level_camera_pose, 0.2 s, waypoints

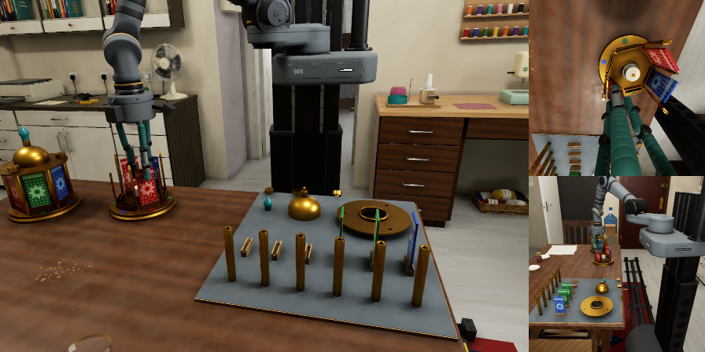R -317 311 829, 0 100 0, -61 0 79, 28. Base. Camera 430, -1 37 93, 100 4 0
R421578457500600500439500579028 B500500500

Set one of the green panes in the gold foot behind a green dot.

R421572457501600500439501579034
